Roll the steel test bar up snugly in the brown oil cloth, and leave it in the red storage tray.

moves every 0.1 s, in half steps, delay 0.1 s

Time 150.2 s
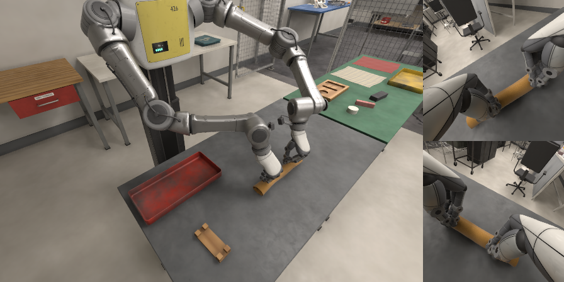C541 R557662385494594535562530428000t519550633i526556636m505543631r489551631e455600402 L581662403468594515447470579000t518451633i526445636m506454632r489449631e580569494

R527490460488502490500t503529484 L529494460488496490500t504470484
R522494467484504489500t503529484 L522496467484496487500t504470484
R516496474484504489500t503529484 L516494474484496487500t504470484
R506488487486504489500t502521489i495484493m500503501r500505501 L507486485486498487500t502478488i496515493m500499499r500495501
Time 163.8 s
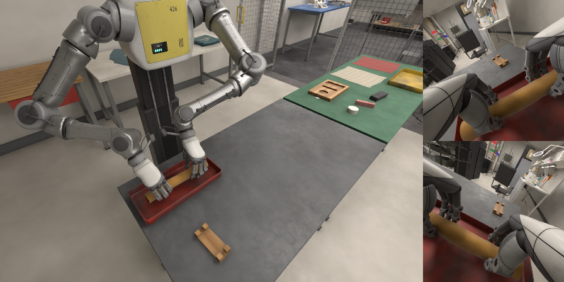C541 R454663367514598510563499422024t514523635i530565636m508563637r488562632e346601405 L479662387488599489437501577026t514477635i527435637m506434636r488433631e540582454

R491518519t505541486 L487516514t505458485
R494510513t505541486 L492508511t505458485
R499502508t505541486 L495500505t505458485
Rt505541486 Lt505458485
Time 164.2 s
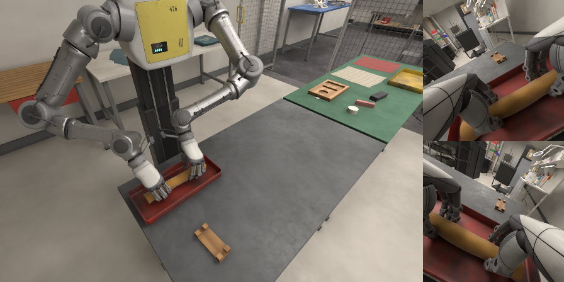C541 R453666369514598510563499422024t514523635i530565636m508563637r488562632e345602408 L477667390488599488436501577026t514476635i527435637m506434636r488433631e538585455

Rt505541486 Lt505458485
Rt505541486 Lt505458485
R501502506t505541486i492478491m498486494 L498498502t505458485
Rt504534490i494483494m498491496r500499499 Lt504465489i496517493m500507497r500499500
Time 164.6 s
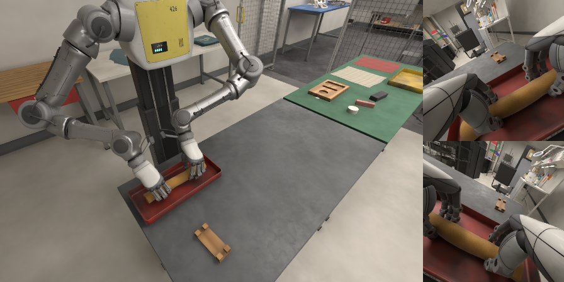C541 R453666369514599510563498422024t514523635i529564636m508563636r488562632e345602409 L477667390488599488436501577026t514476635i527435637m506434636r488433631e538585455

Rt501515497i497499498m499506499r500510500 L500498502t501484496i499500498m500495499r500492501
Rt500499499i499515499m500519500r500519500 Lt500501499i499487499m500487499r500485501
Rt499495500i498518499m500517500 Lt499506499i499485499m500490499r500488500
Rt499492500i498516499m500516500r500511500 Lt499509500i498486499m500486500r500491500
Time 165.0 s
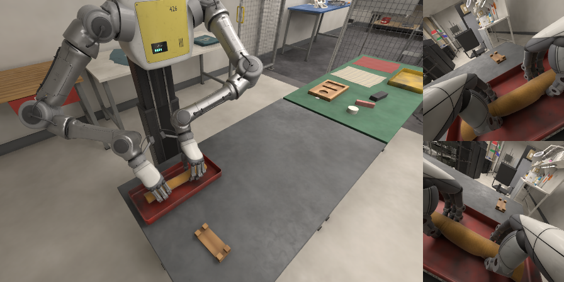C541 R453667370514598510563498422037t514524634i525577635m507576636r488579632e345603409 L476667390487599488437501577036t514476634i526424636m506424635r488420631e538585455

Ri499507500m500511499r500505499 Li499492499m500493500
Rt500498500i500501500m500509499 Lt500502500i500498500m500496501
L500496502
R500478502m499502500 L500478502t500499500
